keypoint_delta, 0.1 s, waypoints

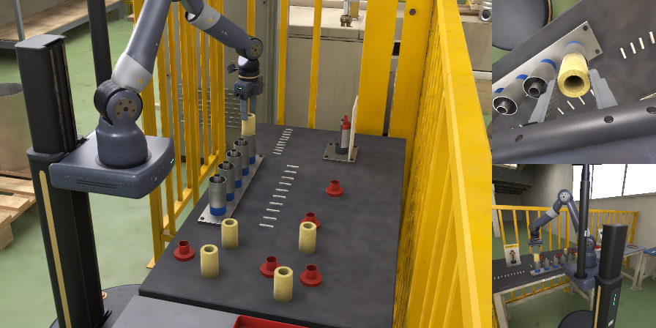R 10 723 1787, 0 100 0, 50 0 87, 42. Base. Camera 908, 0 45 89, 100 0 0

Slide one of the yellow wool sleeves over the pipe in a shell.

R500550499505500511495500493 B500500500
